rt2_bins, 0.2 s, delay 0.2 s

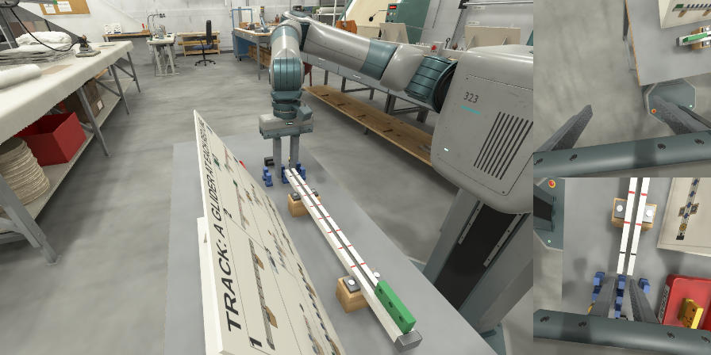R 507 -197 37, 0 0 -100, 100 5 0, 31. L 348 492 239, 0 0 -100, 0 -100 0, 128. Base. Camera 686 381 416, -18 -82 -55, -97 23 -3

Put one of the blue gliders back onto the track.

0 128 128 128 128 128 128 193 128 128 128 128 128 128 0 128 128 128
